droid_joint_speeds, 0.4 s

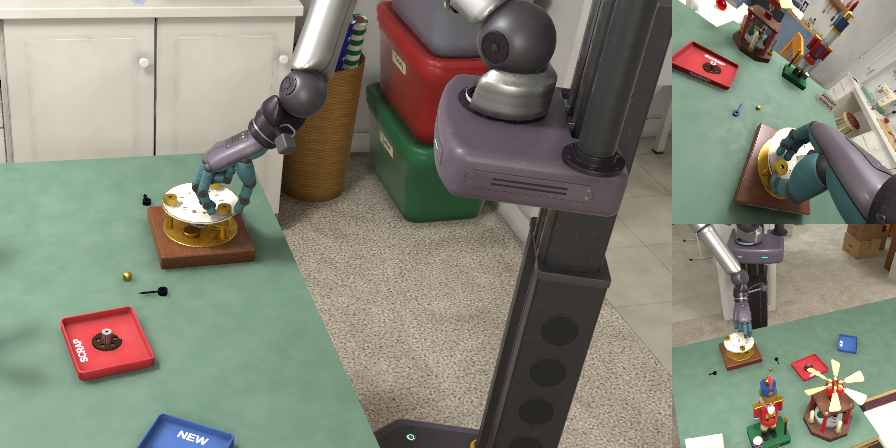R joints 40 65 40 122 23 -36 -63, 481 24 98, 0 -1 -100, 99 16 0, 29, tips 15 25 124, 24 69 125, 7 69 125, -10 40 66, -21 39 60. Torso joints 847. Base. Camera 260 1416 977, 2 -84 -54, -99 -9 11

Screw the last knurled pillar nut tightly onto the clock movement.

[0.22, 0.17, 0.14, -0.66, -1.06, 1.90, -0.86, 0.71, 0.000, 0.000, 0.000, 0.000, -0.002, 0.000, 0.000, -0.002, 0.000, 0.000, 0.000, 0.000, 0.000, 0.000, 0.000, 0.000, 0.000, 0.000, 0.000]
